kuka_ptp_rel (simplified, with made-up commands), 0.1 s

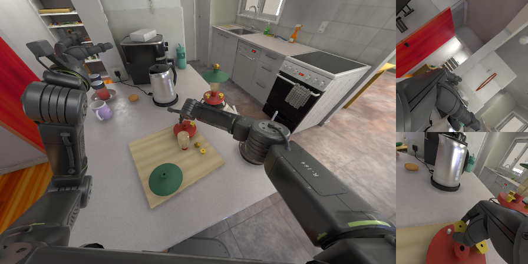R joints 77 -3 -90 53 46 -50 81, 665 122 1001, 6 35 -94, 100 -7 4, 7, tips 14 24 104, 14 49 105, 5 37 56, -8 35 49, -18 34 45. L joints 35 34 0 140 -1 -76 119, 518 286 1395, 91 -37 17, -36 -93 -12, 81, tips 13 10 103, 18 -89 104, 3 -89 105, -11 -90 102, -24 -88 86. Torso joints 816. Base. Camera 141 -1 1486, 67 4 -74, 6 -100 0

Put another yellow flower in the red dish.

R: PTP_REL {A1 -0.52, A2 -0.06, A3 0.07, A4 -0.02, A5 -0.92, A6 1.08, A7 0.99}
R: GRIP(0.0)
